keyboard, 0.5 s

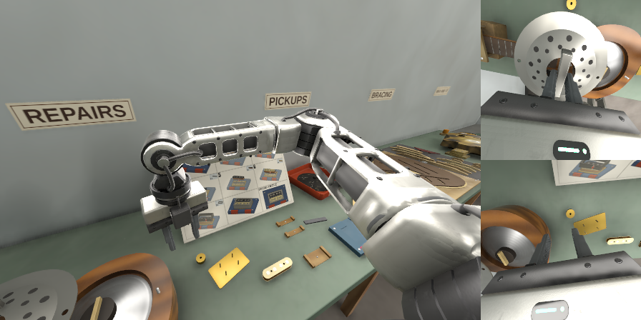R -126 315 242, 0 100 0, 83 0 56, 42. L -339 269 73, 0 100 0, 90 0 43, 17. Base. Camera 440, 0 45 89, 100 0 0

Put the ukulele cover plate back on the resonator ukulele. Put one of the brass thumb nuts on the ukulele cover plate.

R> d17 f45 w19 q1 x3 L> d84 f4 w40 x17
